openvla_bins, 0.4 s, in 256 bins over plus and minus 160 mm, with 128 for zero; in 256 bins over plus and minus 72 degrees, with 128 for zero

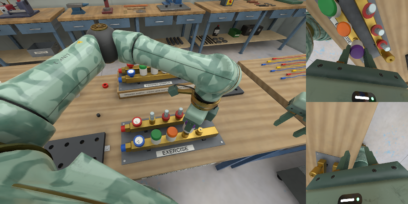R 458 87 394, 0 64 77, 66 57 -48, 45. L 133 75 408, -1 63 78, 57 -63 52, 39. Base. Head 24 50. Camera 1381, 0 -64 -77

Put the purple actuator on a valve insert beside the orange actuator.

128 128 128 128 128 128 104 126 136 131 128 128 128 69 128 128 128 128 128
